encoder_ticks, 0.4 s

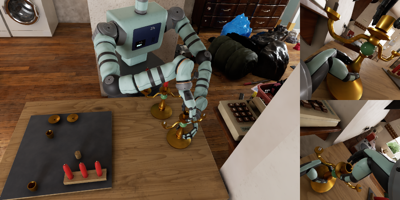R joints 72 39 -43 96 84 -128 117, 584 -142 186, 0 0 -100, 94 -33 0, 42, tips 12 12 104, 18 67 105, 3 66 106. L joints 69 18 -79 56 31 13 113, 585 -138 51, -14 -95 -26, -99 15 0, 32, tips 13 -16 105, 17 -60 106, 4 -60 106. Torso joints 258. Base. Camera 884 -623 790, -53 47 -71, 61 79 7
2868,2495,1554,3135,3008,587,3378,42,12,12,104,18,67,105,3,66,106,2834,2255,1148,2688,2402,2191,3339,32,13,-16,105,17,-60,106,4,-60,106,258,0,0,2048

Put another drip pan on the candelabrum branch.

2894,2504,1557,3134,3051,557,3400,51,13,5,104,18,73,105,4,73,106,2833,2255,1148,2688,2403,2189,3339,17,15,-36,100,17,-47,103,4,-52,103,258,0,0,2048
